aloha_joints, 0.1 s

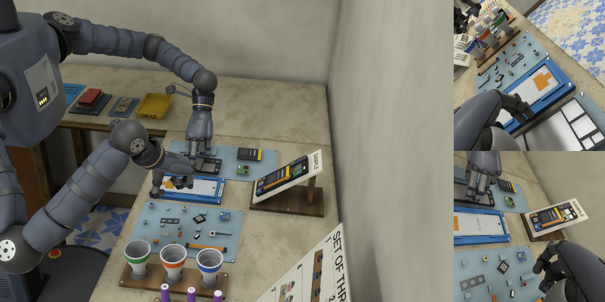R joints 36 38 -20 117 62 -92 -2, 498 -188 945, 0 0 -100, 71 71 0, 28, tips 16 17 107, 16 77 107, 6 44 74, -10 40 66, -21 39 59. L joints 63 45 -72 98 97 -63 -46, 489 116 845, 0 0 -100, 0 100 0, 67, tips 15 -6 125, 24 -88 125, 7 -88 126, -10 -40 66, -22 -39 60. Torso joints 651. Base. Camera 714 -1049 1644, -9 83 -55, 99 13 3
[1.094, 0.790, -1.259, 1.717, 1.691, -1.102, -0.809, 0.70, 0.015, -0.006, 0.125, 0.024, -0.088, 0.125, 0.007, -0.088, 0.126, -0.010, -0.040, 0.066, -0.022, -0.039, 0.060, 0.635, 0.670, -0.343, 2.045, 1.081, -1.613, -0.043, 0.29, 0.016, 0.017, 0.107, 0.016, 0.077, 0.107, 0.006, 0.044, 0.074, -0.010, 0.040, 0.066, -0.021, 0.039, 0.059, 0.651, 0.000, 0.000, 0.000]

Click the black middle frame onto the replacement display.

[1.075, 0.784, -1.263, 1.704, 1.684, -1.090, -0.832, 0.70, 0.015, -0.006, 0.125, 0.024, -0.087, 0.125, 0.006, -0.088, 0.126, -0.010, -0.040, 0.066, -0.021, -0.039, 0.060, 0.635, 0.670, -0.343, 2.045, 1.081, -1.613, -0.042, 0.29, 0.016, 0.017, 0.107, 0.016, 0.077, 0.107, 0.006, 0.044, 0.075, -0.010, 0.040, 0.066, -0.021, 0.039, 0.060, 0.651, 0.000, 0.000, 0.000]
